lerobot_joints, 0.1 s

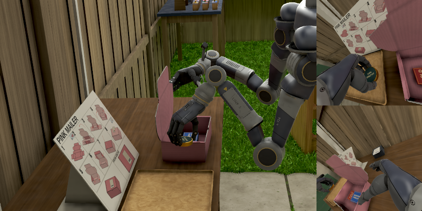R joints 57 30 -27 81 88 -86 8, 504 -249 955, -3 95 -31, 100 3 0, 96, tips 15 -12 123, 21 106 124, 4 107 125, -13 107 122, -28 104 102. L joints 10 26 -26 116 -14 -110 33, 467 186 914, 0 1 -100, -91 -42 -1, 47, tips 15 -16 124, 21 -78 125, 4 -78 125, -12 -72 122, -27 -74 109. Torso joints 543. Base. Camera 303 1637 1595, 16 -92 -36, -99 -14 -7
{"right_j1.pos": 56.5, "right_j2.pos": 29.8, "right_j3.pos": -27.4, "right_j4.pos": 81.5, "right_j5.pos": 87.9, "right_j6.pos": -86.4, "right_j7.pos": 8.3, "right_grip.pos": 100, "right_thumb_x.pos": 14.8, "right_thumb_y.pos": -12.0, "right_thumb_z.pos": 122.8, "right_index_x.pos": 20.8, "right_index_y.pos": 105.6, "right_index_z.pos": 124.2, "right_middle_x.pos": 3.6, "right_middle_y.pos": 106.7, "right_middle_z.pos": 125.4, "right_ring_x.pos": -12.9, "right_ring_y.pos": 106.7, "right_ring_z.pos": 121.6, "right_little_x.pos": -28.2, "right_little_y.pos": 104.3, "right_little_z.pos": 102.3, "left_j1.pos": 10.2, "left_j2.pos": 25.5, "left_j3.pos": -26.0, "left_j4.pos": 116.0, "left_j5.pos": -13.6, "left_j6.pos": -109.5, "left_j7.pos": 33.0, "left_grip.pos": 49, "left_thumb_x.pos": 15.3, "left_thumb_y.pos": -16.0, "left_thumb_z.pos": 124.2, "left_index_x.pos": 21.4, "left_index_y.pos": -77.8, "left_index_z.pos": 125.0, "left_middle_x.pos": 3.7, "left_middle_y.pos": -78.1, "left_middle_z.pos": 125.3, "left_ring_x.pos": -12.3, "left_ring_y.pos": -72.2, "left_ring_z.pos": 121.9, "left_little_x.pos": -27.4, "left_little_y.pos": -74.1, "left_little_z.pos": 109.1, "t1.pos": 543.3, "forward.pos": 0.0, "left.pos": 0.0, "turn_left.pos": 0.0}

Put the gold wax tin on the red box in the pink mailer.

{"right_j1.pos": 53.8, "right_j2.pos": 27.6, "right_j3.pos": -28.4, "right_j4.pos": 84.1, "right_j5.pos": 86.0, "right_j6.pos": -82.8, "right_j7.pos": 9.7, "right_grip.pos": 100, "right_thumb_x.pos": 15.6, "right_thumb_y.pos": -11.7, "right_thumb_z.pos": 122.9, "right_index_x.pos": 20.7, "right_index_y.pos": 105.8, "right_index_z.pos": 124.6, "right_middle_x.pos": 3.5, "right_middle_y.pos": 106.8, "right_middle_z.pos": 125.3, "right_ring_x.pos": -12.9, "right_ring_y.pos": 106.7, "right_ring_z.pos": 121.6, "right_little_x.pos": -28.1, "right_little_y.pos": 104.5, "right_little_z.pos": 102.1, "left_j1.pos": 7.2, "left_j2.pos": 25.0, "left_j3.pos": -27.6, "left_j4.pos": 116.6, "left_j5.pos": -10.9, "left_j6.pos": -108.4, "left_j7.pos": 31.6, "left_grip.pos": 33, "left_thumb_x.pos": 15.9, "left_thumb_y.pos": -27.3, "left_thumb_z.pos": 122.8, "left_index_x.pos": 21.2, "left_index_y.pos": -71.1, "left_index_z.pos": 124.2, "left_middle_x.pos": 4.0, "left_middle_y.pos": -72.5, "left_middle_z.pos": 124.3, "left_ring_x.pos": -12.3, "left_ring_y.pos": -72.2, "left_ring_z.pos": 122.0, "left_little_x.pos": -27.5, "left_little_y.pos": -73.9, "left_little_z.pos": 109.1, "t1.pos": 543.4, "forward.pos": -0.1, "left.pos": -0.2, "turn_left.pos": 0.0}
